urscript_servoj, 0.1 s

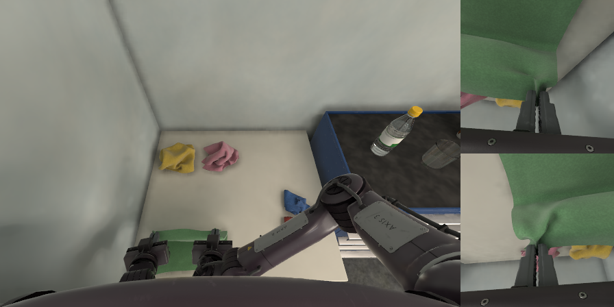R joints 50 5 -128 94 8 -88 120, 321 49 919, 72 -1 -69, 1 100 0, 3. L joints -51 -1 -4 115 13 -18 3, 310 245 919, 71 15 -69, -20 98 0, 4. Torso joints 943. Base. Head 0 54. Camera 125 1 1644, 58 0 -81, 0 -100 0
servoj([0.8737, 0.0951, -2.2411, 1.6480, 0.1395, -1.5392, 2.1020]) # right
rq_move(248) # right
servoj([-0.8924, -0.0127, -0.0731, 2.0080, 0.2294, -0.3088, 0.0479]) # left
rq_move(246) # left
set_torso([0.943])
set_base([0.000, 0.000, 0.0000])
set_head([-0.0003, 0.9495])

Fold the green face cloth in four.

servoj([0.8963, 0.1154, -2.2068, 1.6421, 0.1308, -1.5134, 2.0748]) # right
rq_move(255) # right
servoj([-0.8340, -0.0144, -0.0708, 2.0043, 0.2303, -0.3465, 0.0411]) # left
rq_move(255) # left
set_base([0.000, 0.000, 0.0003])
